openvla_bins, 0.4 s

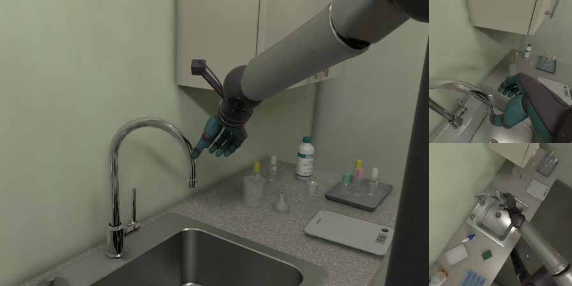R -24 13 894, -54 71 45, 41 -24 88, 54, tips 15 12 125, 21 81 126, 4 81 125, -12 82 122, -27 83 109. Camera 1477, 4 -96 -28

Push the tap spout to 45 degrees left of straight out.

106 138 140 127 127 127 114 129 133 128 128 124 128 128 125 128 128 125 128 128 126 128
